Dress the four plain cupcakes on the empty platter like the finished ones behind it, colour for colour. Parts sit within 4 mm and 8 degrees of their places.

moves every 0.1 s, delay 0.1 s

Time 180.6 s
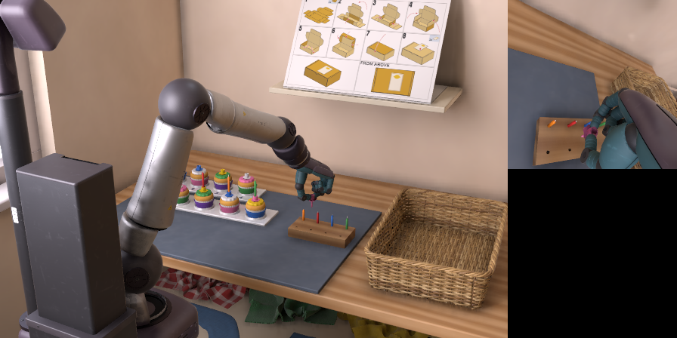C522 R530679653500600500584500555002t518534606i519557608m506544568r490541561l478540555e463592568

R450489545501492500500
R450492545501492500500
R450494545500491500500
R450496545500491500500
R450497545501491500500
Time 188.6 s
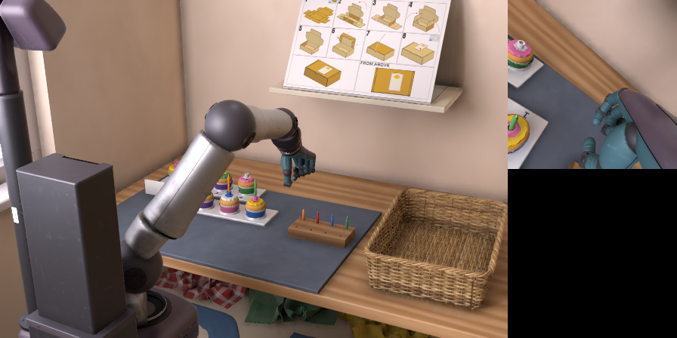C522 R527681671500600501543499590009t518530607i518564607m506543574r490540566l478539560e488605564

R555513456e523517470
R554514457e524519471
R551516459e523522473
R548518462
R538517469
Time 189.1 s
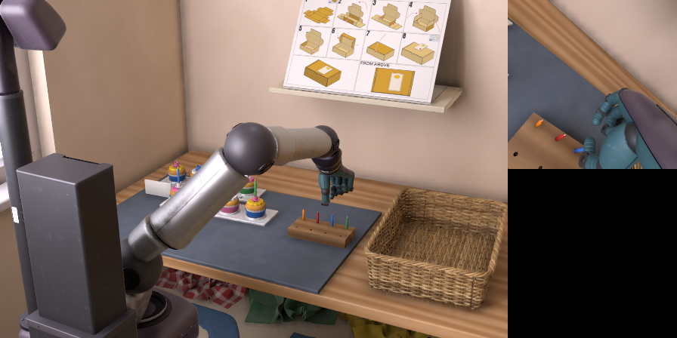C522 R549687652500600500543500590009t518530607i518564607m506543574r490540566l478539560e497613552

R527513478
R514508487
hold
R501500498
hold
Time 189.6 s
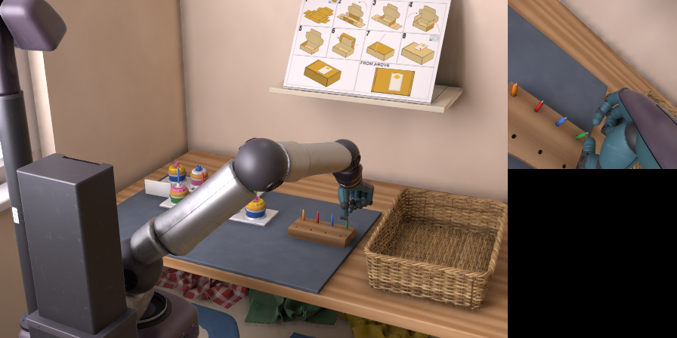C522 R556691647500600500543500590009t518530607i518564607m506543574r490540566l478539560e500617549

hold
hold
hold
R498499500
hold
R498499501
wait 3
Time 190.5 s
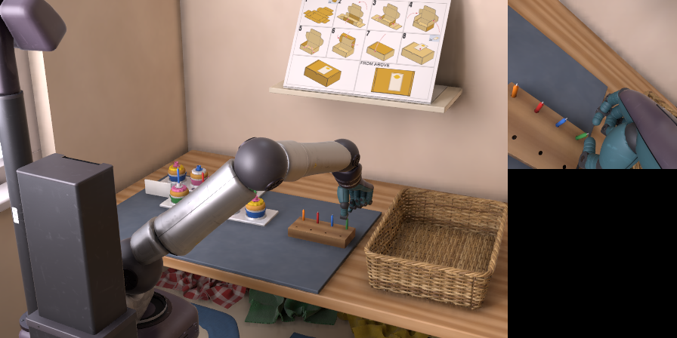C522 R556691647500600500543500590009t518530607i518564607m506543574r490540566l478539560e500617549

R499504499
R499510499
R499516499
R499518500
R498517500
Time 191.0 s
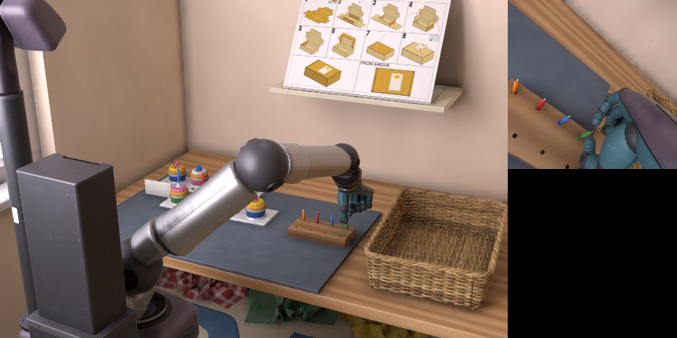C522 R556695647500600500543500590009t518530607i518564607m506543574r490540566l478539560e501618549

R498514500t500505499i500495500
R499509499
R499505499
Rt500502500i501496500
hold
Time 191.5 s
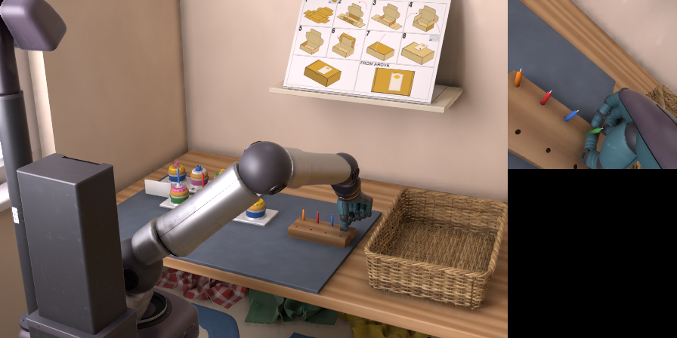C522 R556700647500600500543500590001t518535606i518559608m506543574r490540566l478539560e502619550

Rt500501500
Rt500502500i500495500
Rt500502500
Rt500503500i500495500
Rt500500499i500499499
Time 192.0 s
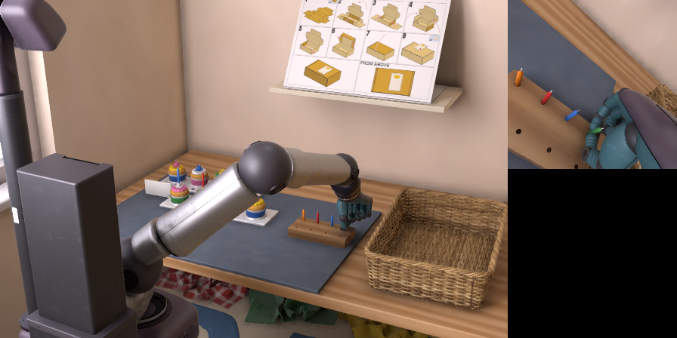C522 R556700647500600500543500590000t518536607i519554608m506543574r490540566l478539560e502619550

Rt500501498i500499498m500500498r500500498l501501498
Rt500503498i500497498m500500497r500500497
Rt500503499m500500497l501500497
Rm500500497r500500497l500500498
Rm500500497l500500498
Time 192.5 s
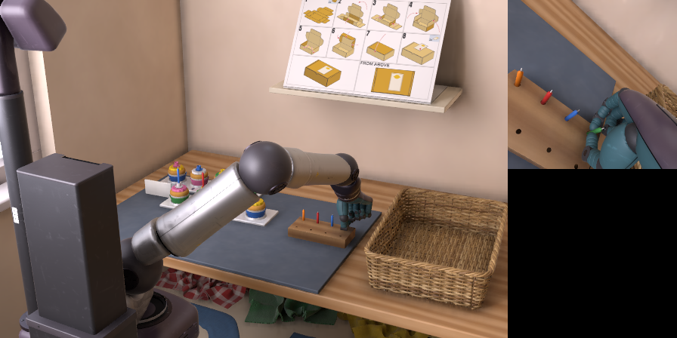C522 R556700647500600500543500590000t517536606i519554608m506543571r490540563l479539557e502619550

Rr500501498l500501498
hold
R500495500
R500488500
R499479500
R498472500
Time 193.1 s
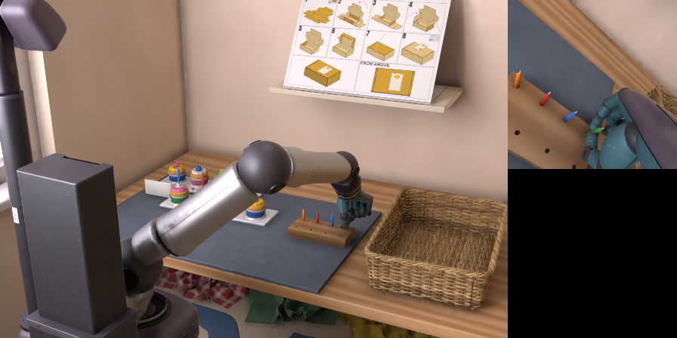C522 R556697647500600500543500590000t517536606i519554608m506543569r490541561l479540555e501618550

R492466504e491489499
R482461512e487485503
R470462522
R458467531
R450474537501500500500
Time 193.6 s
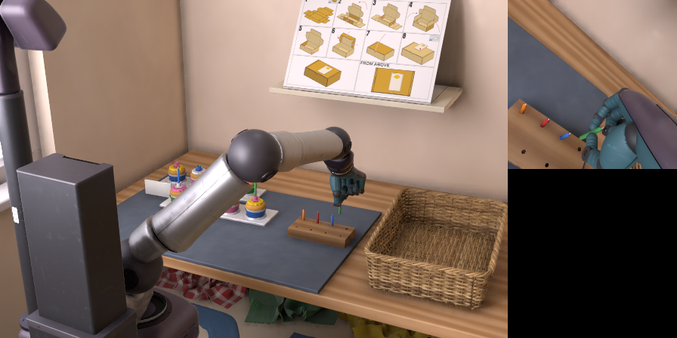C522 R548682653500600500543500590000t517536606i519554608m506543569r490541561l479540555e495611552

R446480540
R445485541
R444490542501500500500e479486529
R444492542e480488530
R444494542e481490531
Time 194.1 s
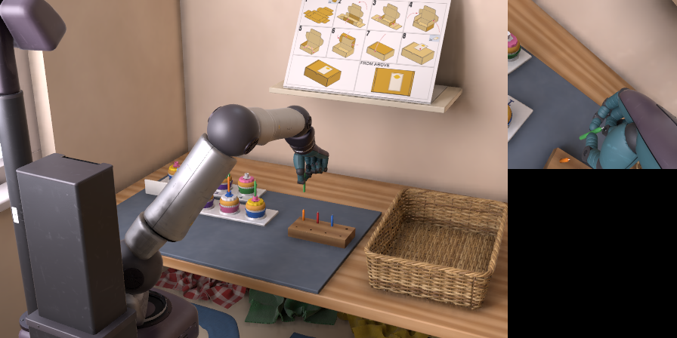C522 R528676670500600501543499590000t517536606i519554608m506543569r490541561l479540555e487604562

R444494542501500499500e481492532
R443496542
R443497542
R443498542501500500500
R444498542502500500500
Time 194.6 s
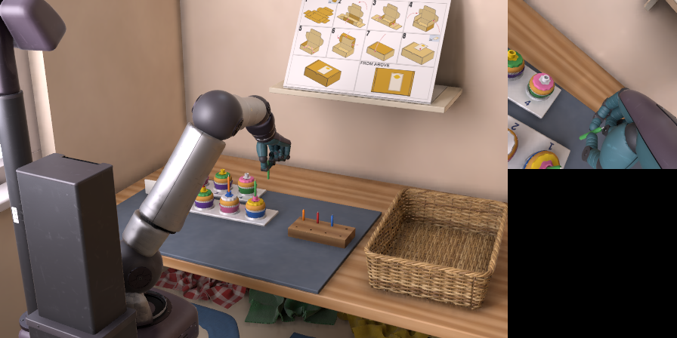C522 R502675691501600502543498590000t517536606i519554608m506543569r490541561l479540555e478601579

R444499542e484504537
R444499542e485507538
R444500542e485510540
R444501542502500499500e482512541
R444501542
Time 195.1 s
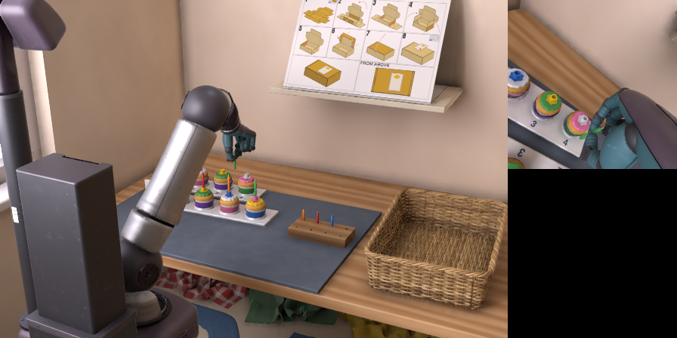C522 R479675710501600504543496590000t517536606i519554608m506543569r490541561l479540555e472604595

R444502542
R445502542
R444504542501500500500
R445504541
R446505540e471529543
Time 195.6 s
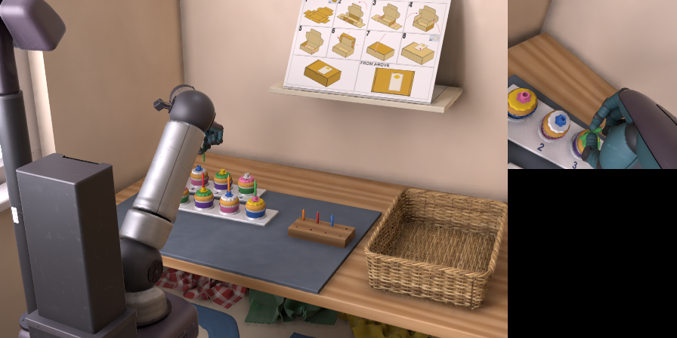C522 R458676727501600505543495590000t517536606i519554608m506543569r490541561l479540555e464610610

R447506539501500500500e470533542
R455507534
R465507525
R479504515
R489501507502500500500
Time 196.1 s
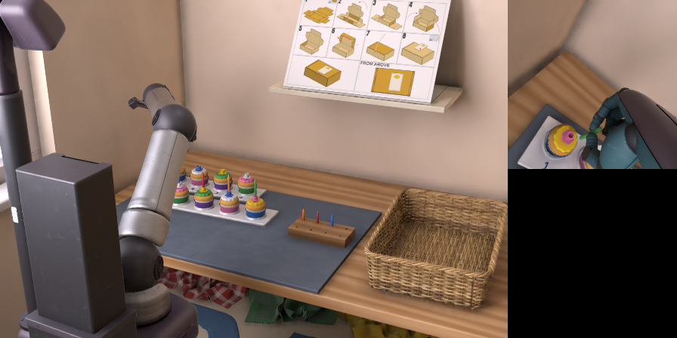C522 R438679743501600505543495590000t517536606i519554608m506543569r490541561l479540555e451623628

hold
R500499499501500500500
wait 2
R500499499
R500500499
R501502499
R501504498
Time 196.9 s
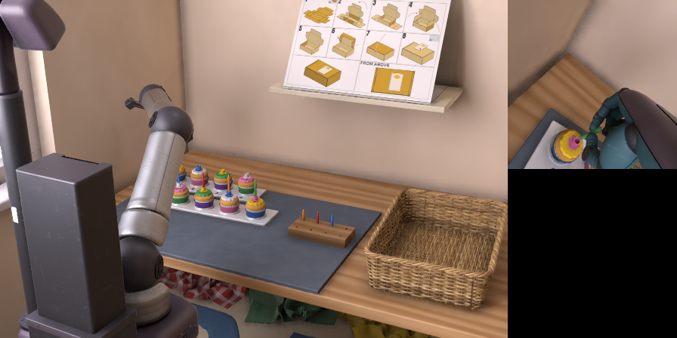C522 R437680744502600506544494590000t517536606i519554608m506543569r490541561l479540555e450624629

R501506498
R501506498
R501506498
R501506498
R501506499
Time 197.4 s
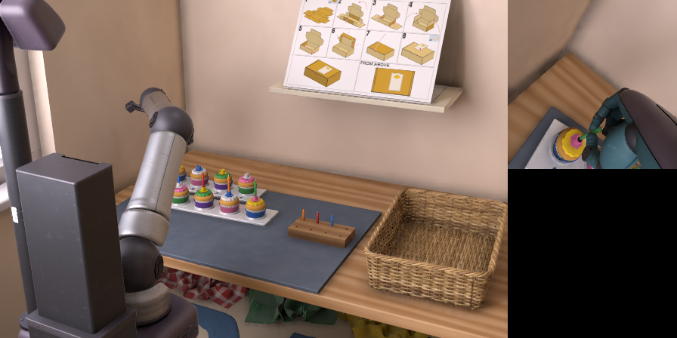C522 R438682744502600506543494590000t517536606i519554608m506543569r490541561l479540555e450624629

R501505499
R500503499
R500502498
hold
hold
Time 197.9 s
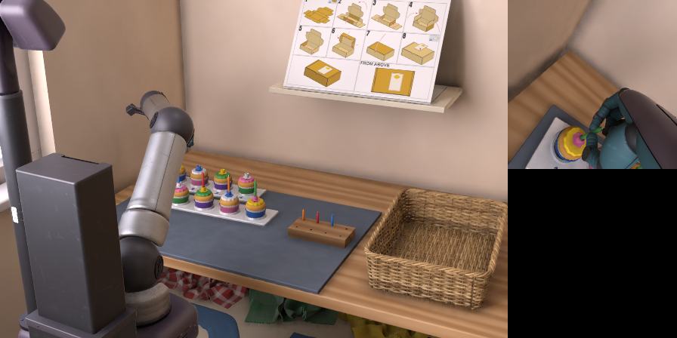C522 R438684744502600506544494590000t517537606i519554608m506543569r490541561l479540555e450624629

hold
Rt502503499i501497499
R500501499t502505498i501495498m500501498r499501498l500500498
R500503498m500500497r499500497
R500505498m500500497
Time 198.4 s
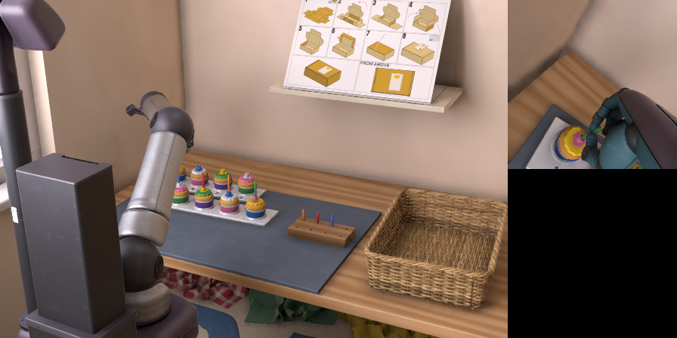C522 R438685744502600506544494590000t518537606i519553608m506544568r490541560l479540554e450624629

R500505498i501495497m500500497r500501497l500501498
R501506498
hold
R500505498m500501498r500501499l500501499
hold
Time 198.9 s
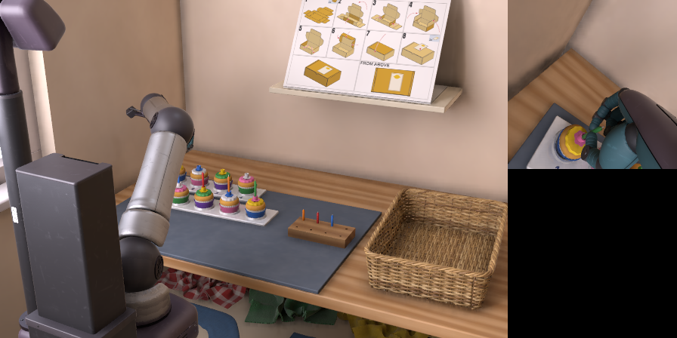C522 R438686744502600506543493590000t518537605i519554607m506544564r490542557l478541552e450625629

hold
hold
hold
hold
Rt500504499i500496498
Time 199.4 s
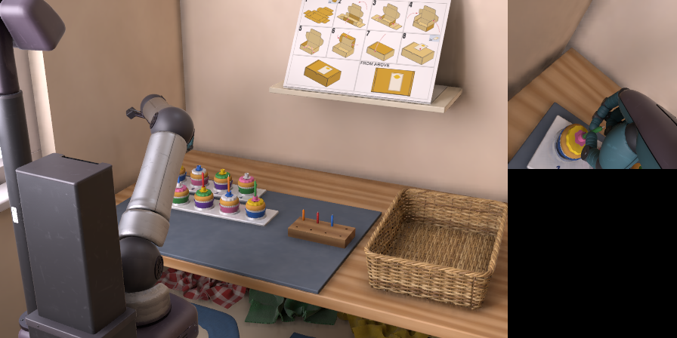C522 R438686744502600506543494590000t519537605i519554607m506545563r490543556l478542551e450625629

Rt500502499i500498499
Rt500499500i500501500
Rt500497500i500503500
Rt501494502i500505500
Rt500492502i499509500m500499504r500499502l501498502
Rt500497500i499507500m500499506r500498506l500499502
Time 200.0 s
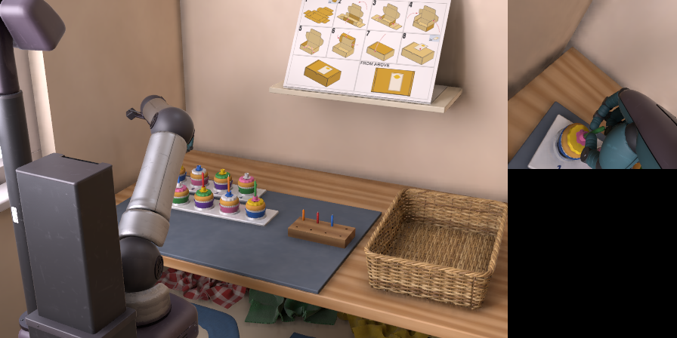C522 R438687744502600506543494590003t519533606i519558607m506545563r490543556l478542551e450625629

Rt499499500m500500507r500499505l500499504
R501498499m500500506r500499503l500499503
R501492499m500500505r500500502l501497504
R501484499t500499500m500499504r500500502l501498503
R502471497r500500502l501499504
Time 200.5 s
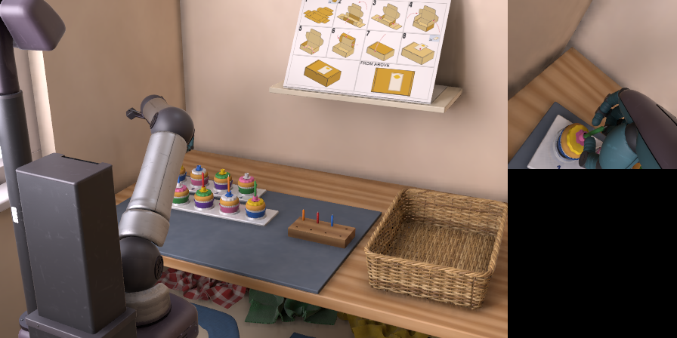C522 R438687744502600506543494590008t518531607i518563607m507544572r490541562l478540556e450625629

R505460494t500499500r500500502l501500502
R518457485i500501500r500500502
R533461473499500500500l500501501e523476474
R546473463r500499501e532471465
R551483458e534471460
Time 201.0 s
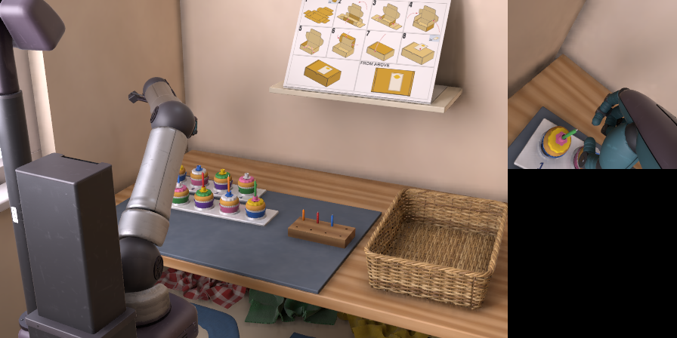C522 R445671738502600506544494590009t518530607i518564607m507543574r490541565l479539559e456616620

R553492456
R554498456499500500500
R554502455
R555504455499500501500
R555506455499500501500e523486460
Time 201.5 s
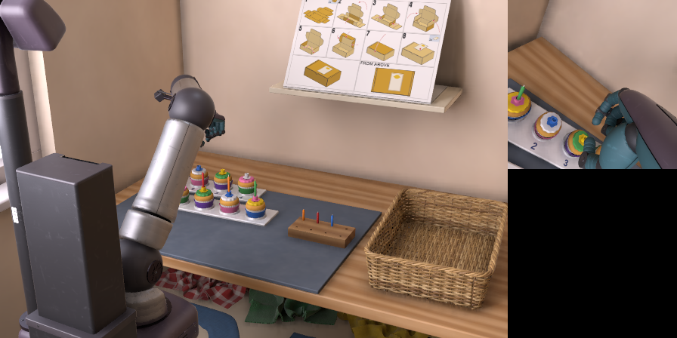C522 R464669722502600505543495590009t518530607i518564607m507543574r490540566l479539560e465607605

R554508456e522489462
R554510456498500500500
R554511456
R554511456
R554512456
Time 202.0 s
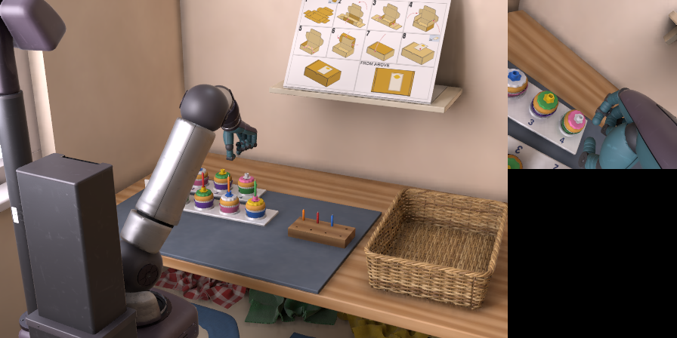C522 R489673701501600503543496590009t518530607i518564607m507543574r490540566l479539560e474601585

R553513457499500501500e519500468
R553514457e521503469
R553515457e523506470
R553515457499500500500e522507470
R552515457e522509470
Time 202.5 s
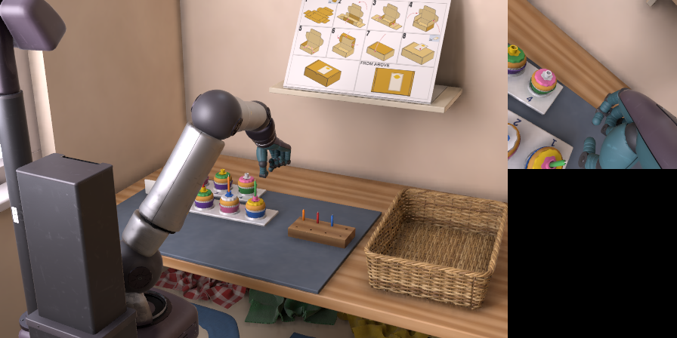C522 R509678684500600503543498590009t518530607i518564607m507543574r490540566l479539560e480601574

R553516457499500500500e523512471
R553516457e524514471
R552517457e524517471
R551516459499500500500e524518472
R548516460e523519474
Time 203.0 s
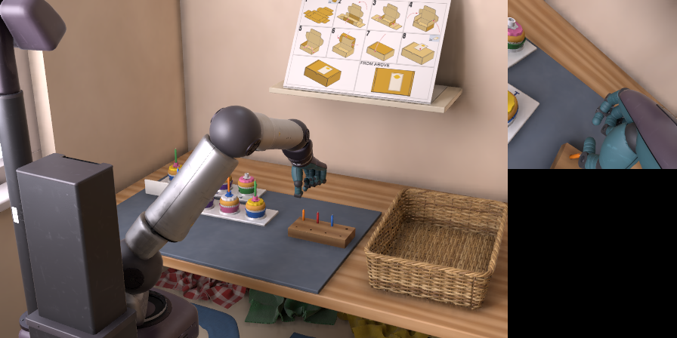C522 R533686663500600501543499590009t518530607i518564607m507543574r490540566l479539560e491607558

R540513467e519517479
R529510475
R516506486
R507502493
R502500498
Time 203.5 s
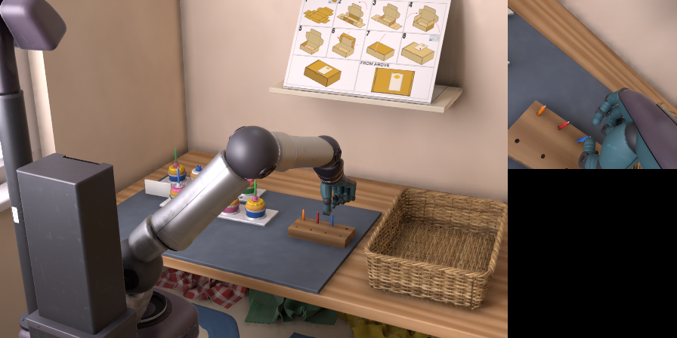C522 R547691652500600501543500590009t518530607i518564607m507543574r490540566l479539560e497612552

hold
hold
hold
R499504499
R498509499
R498515499
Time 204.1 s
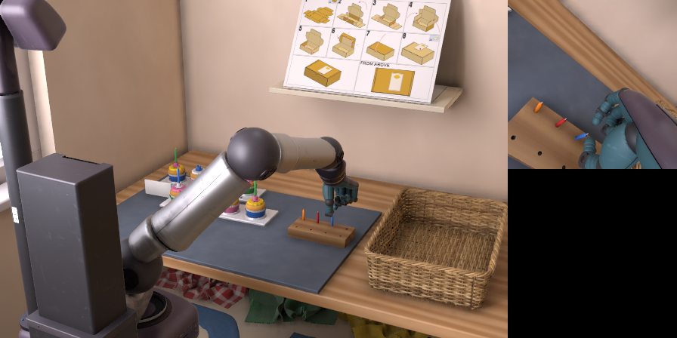C522 R547692652500600500543500590009t518530607i518564607m507543574r490540566l479539560e497613552

R498517500
R499517500
R499514500t500505500i500496501
R499510499
R499505499i500495500
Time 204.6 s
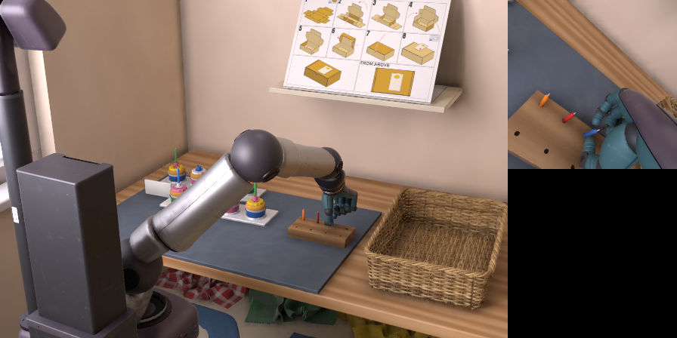C522 R547699652500600500543500590006t518532607i518563608m507543574r490540566l479539560e499614553

Ri501495500
hold
Rt499501500
Rt499502500i500495500
Rt500503500i500495500
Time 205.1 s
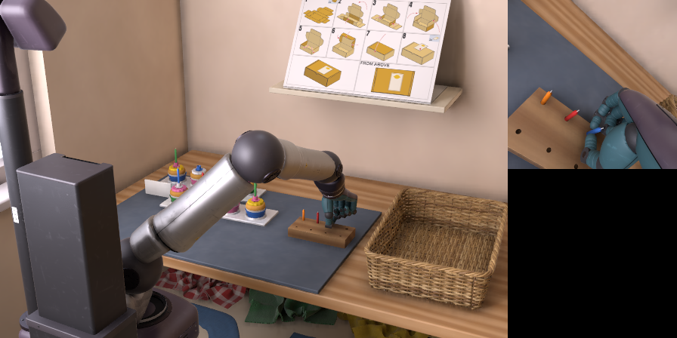C522 R547700652500600500543500590000t518535607i519557608m507543574r490540566l479539560e499614553

Rt500503500i500495500
Rt500500499i500499499
Rt501501498i501498498m500500498r500501498l500500498
Rt501503498i501496498m500500497r500500497
Rm500500497l500500497
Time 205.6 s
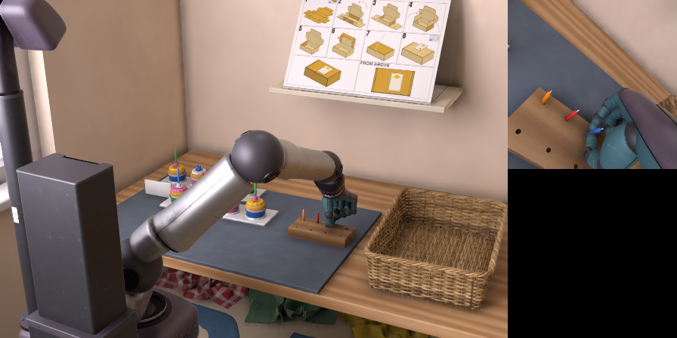C522 R547700652500600500543500590000t517536606i519554608m507543573r490540565l479539559e499614553

Rt500503499m500500497r500500497
Rl501500498
Rm500501498r500501498l501501498
hold
hold
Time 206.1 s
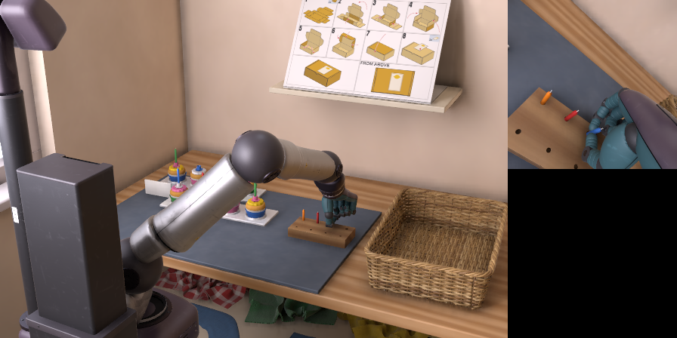C522 R547700652500600501543500590000t517536606i519553609m507544569r490541561l479540555e499614553

R499493500
R499485500
R499477500
R498472501
R491468508
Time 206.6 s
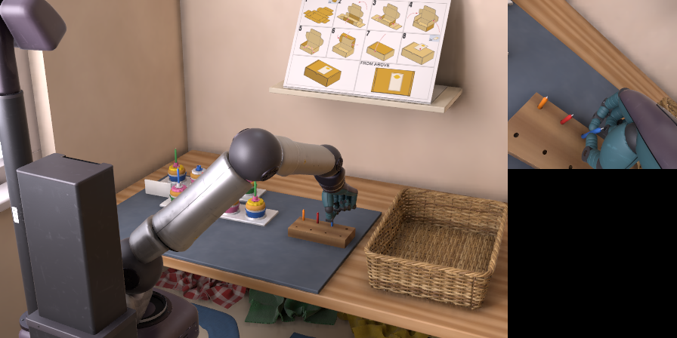C522 R547694652500600501543499590000t517536606i519553609m507544569r490541561l479540555e497613552

R483465518501500500500e488489507
R472468531e487488517
R464474539e486488524
R458482545501500500500
R456486547
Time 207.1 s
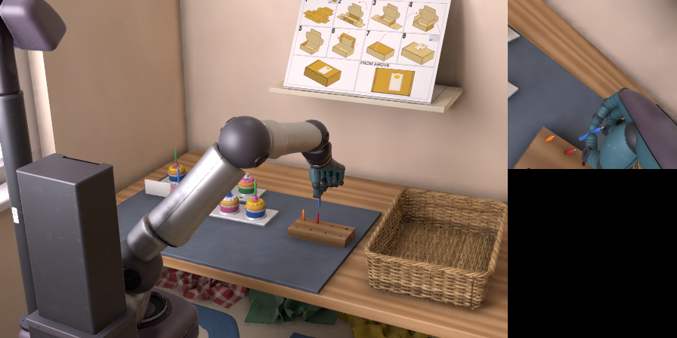C522 R538682663500600501543499590000t517536606i519553609m507544569r490541561l479540555e493609557

R456490548502500499500
R456492549
R456494549
R455495549502500500500e488500538
R455496548e488502538
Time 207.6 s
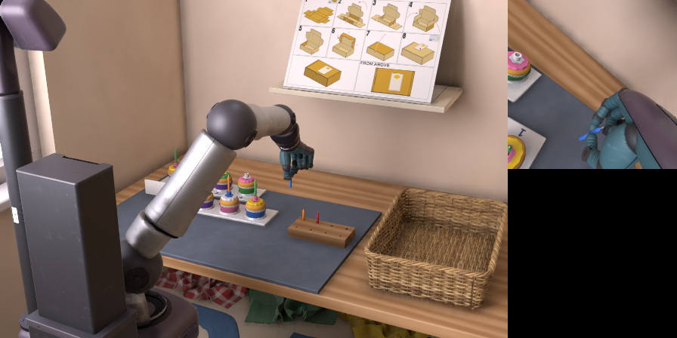C522 R519679686501600503543497590000t517536606i519553609m507544569r490541561l479540555e485605576

R455497548502500500500e488505539
R456498548e486507541
R456499548501500499500e486509542
R458501546501500499500
R461502543
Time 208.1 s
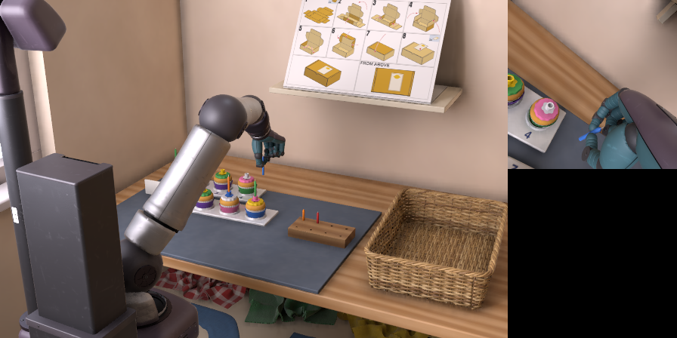C522 R502678706501600504543496590000t517536606i519553609m507544569r490541561l479540555e482607590

R469503534502500500500
R478503524
R488502512
hold
hold
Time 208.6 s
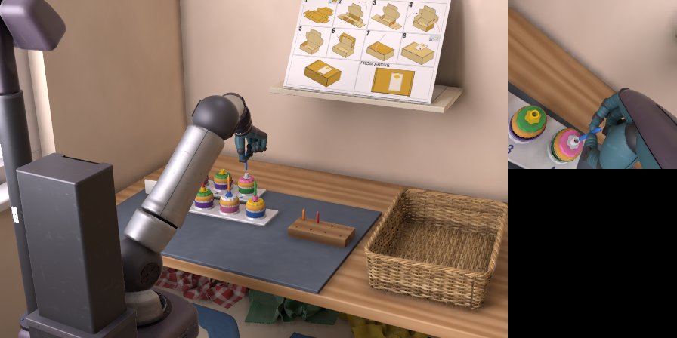C522 R492680718501600506543494590000t517536606i519553609m507544569r490541561l479540555e477611602

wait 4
R501499498
hold
hold
hold
R501502499
R501504499
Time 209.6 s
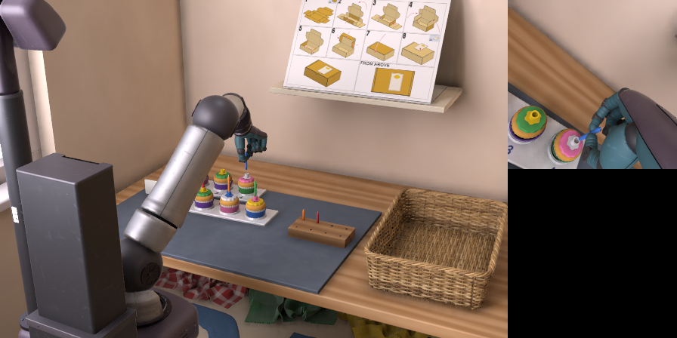C522 R492680718501600506543494590000t517536606i519553609m507544569r490541561l479540555e477611602

R501506499
R501507499
R500507499
R500507499
R500506499
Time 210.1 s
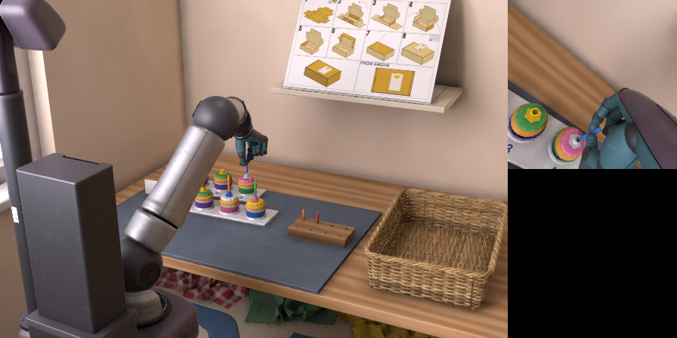C522 R492683718501600506543494590000t517536606i519553609m507544569r490541561l479540555e477611603

R500505499
R500503499
R500502498
R500502498
hold
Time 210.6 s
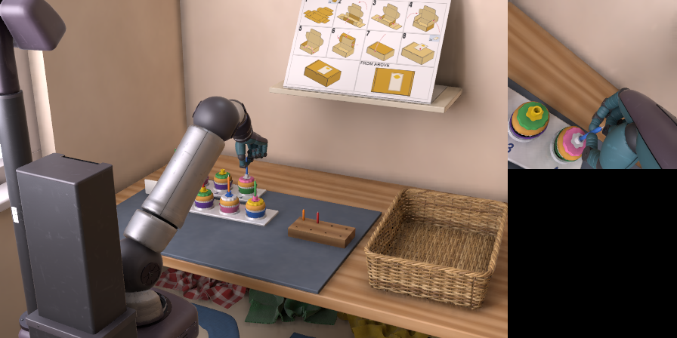C522 R492684718501600506543494590000t517536606i519553608m507544569r490541561l479540555e477612603

hold
R500501499t501504499i501495497m500500499l500500499
R500502499t501505498i501494496m500500497r500501498l500500498
R500504499r500500497
R500505498m500500497r500501497l500501498
R500506498m500500497l500501498
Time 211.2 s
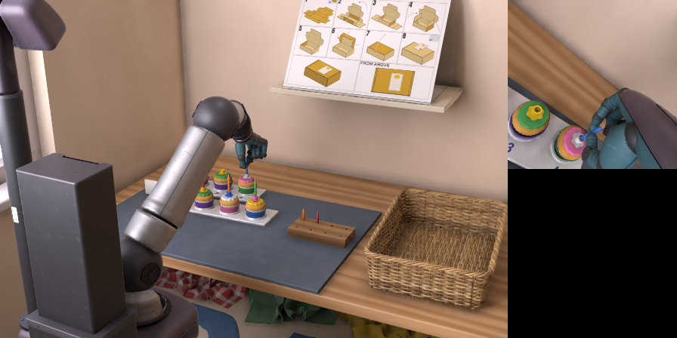C522 R492685718501600506543494590000t517536606i519553608m507544566r490541559l479540554e477612603

R501506498
Rm500501498r499501498
R500505499
R500504499
hold
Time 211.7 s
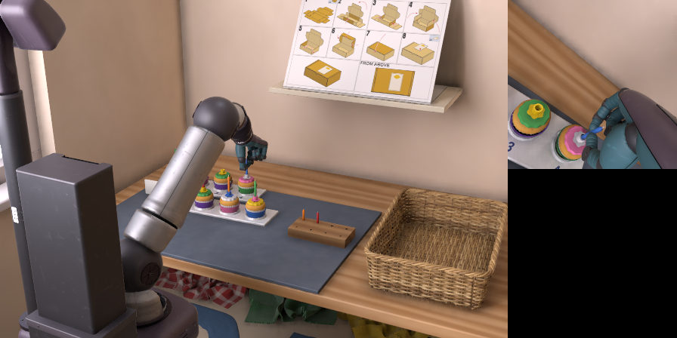C522 R492686718501600506543494590000t517536606i519553608m507545563r490542556l478542552e477612603

hold
hold
hold
hold
Rt500503499i500497498
Rt500500499i500499500
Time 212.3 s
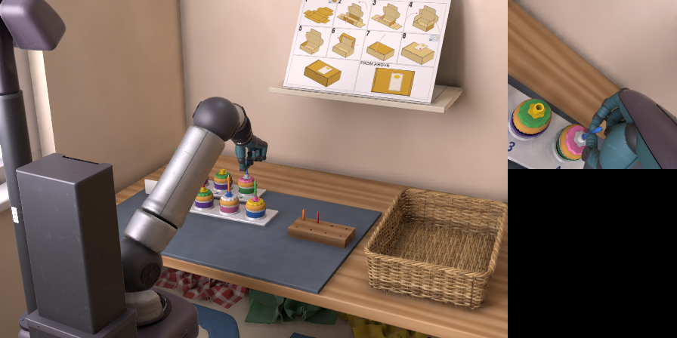C522 R492687718501600506543494590000t518536606i519553608m507545563r490542556l478542551e477612603

Rt500498500i500502500
Rt500495500i500504500
Rt500492501i499510500m500499503r500499502l500499502
Ri499510500m500499506r501497503l500499504
Rt500499501i499506500r500498506l500499503
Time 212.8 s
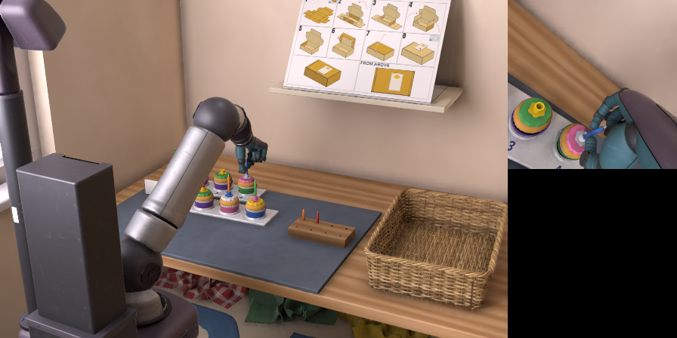C522 R492687718501600506543494590009t517529606i518562608m507544565r490541558l478541553e477612603

Rm500500506r500499504l501498503
R500494498m500500506r500500503l501498503
R500486498r500500502l501499503
R502475496i500501500r500500502e502496493
R506464492t500499500r500500502l500500502e503494488
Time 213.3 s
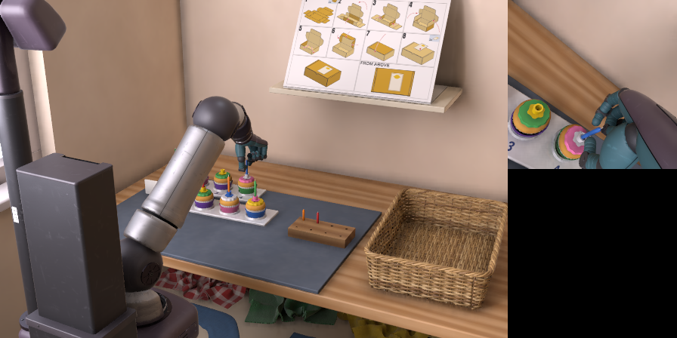C522 R492683718501600506543494590008t517530607i518564608m507544573r490540563l479539558e477611602

R516463480499500500500r500500502e506490479
R528472465r500500502e509486467
R538486452e512485459
R543499446499500500500e514488456
R544508444498500501500
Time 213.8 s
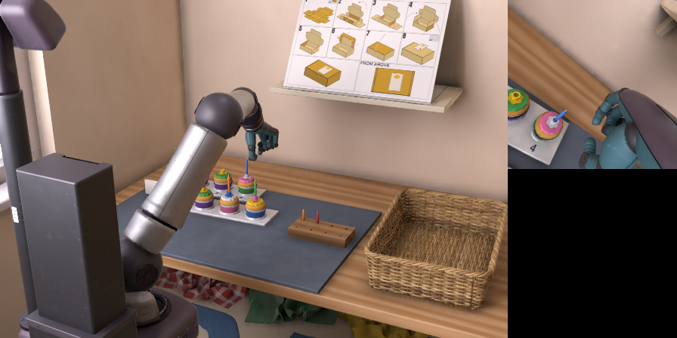C522 R503674703502600505543495590010t517530607i518564608m507544574r490540566l478539559e480606588

R543514444
R543517444498500501500
R543519445
R543521445498500500500
R542522446e518506463
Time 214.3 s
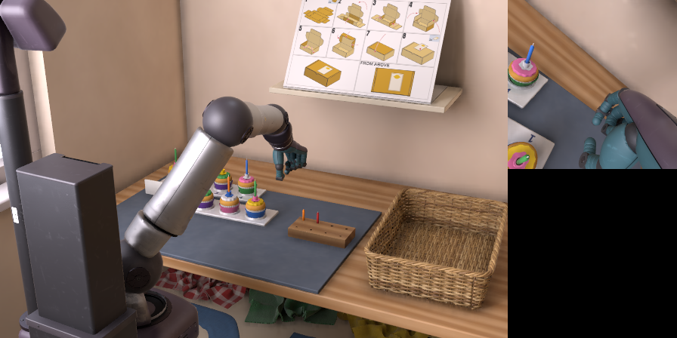C522 R521681679501600503543497590010t517530607i518564608m507544574r490540566l478539559e486604571

R541522447498500500500
R540522449
R535519455499500501500
R527515465499500501500
R516509478
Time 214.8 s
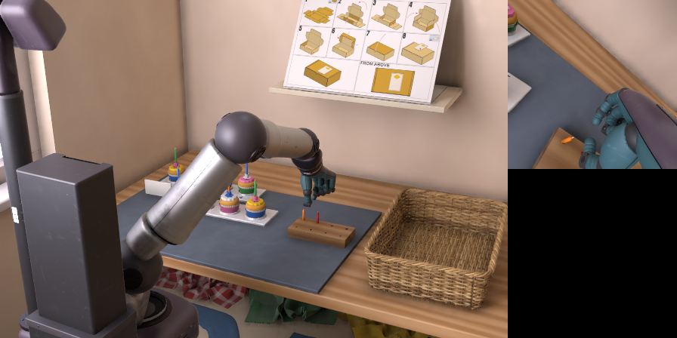C522 R537690659500600501543499590010t517530607i518564608m507544574r490540566l478539559e492608557

R508504489
hold
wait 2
R499499499
R499500499
R499504499
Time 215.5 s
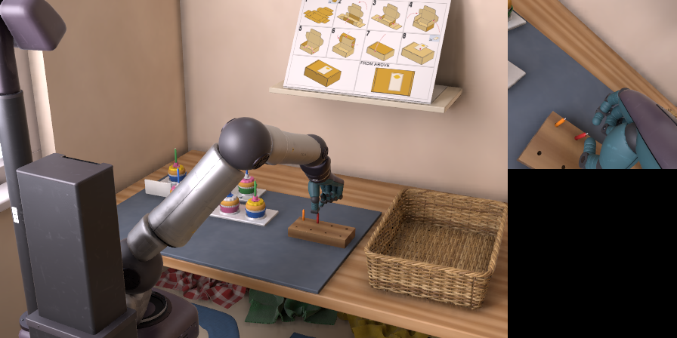C522 R539691656500600500543500590010t517530607i518564608m507544574r490540566l478539559e493609555

R499509499
R498515499
R498517500
R498517500
R499514500t500505500i500495500
